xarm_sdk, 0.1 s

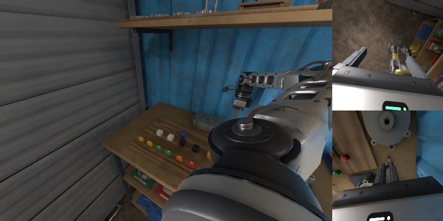R 62 -728 128, 1 0 -100, -1 -100 0, 11. L 340 301 354, 0 0 -100, 0 -100 0, 110. Base. Head -58 32. Camera 87 -76 507, 45 -72 -53, -85 -53 0
right.set_servo_cartesian([62.3, -728.2, 128.0, -179.8, -0.3, -0.3])
right.set_gripper_position(82)
left.set_servo_cartesian([339.5, 300.5, 354.3, 180.0, 0.0, 0.0])
left.set_gripper_position(850)
base.move(0.0, 0.0, 0.0)
head.move(-58.0, 32.0)

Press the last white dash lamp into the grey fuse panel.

right.set_servo_cartesian([51.9, -731.7, 128.7, -179.9, 0.0, -0.5])
right.set_gripper_position(0)
left.set_servo_cartesian([339.6, 300.5, 354.2, 180.0, 0.0, 0.0])
base.move(-0.2, 0.0, 0.0)
head.move(-57.9, 32.0)
